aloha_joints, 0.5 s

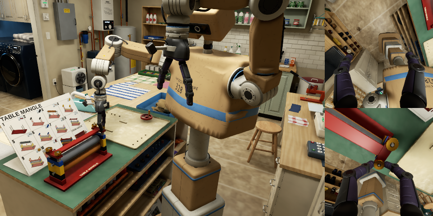R joints 107 40 -121 104 -67 8 -86, 388 -307 180, 0 0 -100, -53 -85 0, 21, tips 0 -18 146, 0 19 146. L joints 164 11 -140 91 -72 71 -123, 340 230 521, 0 0 -100, 0 -100 0, 126, tips 0 75 146, 0 -74 147. Torso joints 688. Base. Camera 704 741 725, -50 -78 -38, -85 53 4
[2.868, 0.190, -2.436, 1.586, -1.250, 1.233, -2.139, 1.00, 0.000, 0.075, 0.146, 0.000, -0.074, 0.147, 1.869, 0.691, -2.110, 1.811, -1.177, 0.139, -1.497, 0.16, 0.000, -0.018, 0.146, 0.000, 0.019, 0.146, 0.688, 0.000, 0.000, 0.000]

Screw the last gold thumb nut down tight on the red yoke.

[2.868, 0.191, -2.435, 1.587, -1.251, 1.232, -2.139, 1.00, 0.000, 0.075, 0.146, 0.000, -0.074, 0.147, 1.808, 0.707, -2.012, 1.798, -1.254, 0.107, -0.455, 0.05, 0.000, -0.005, 0.141, 0.000, 0.000, 0.139, 0.688, 0.000, 0.000, 0.000]
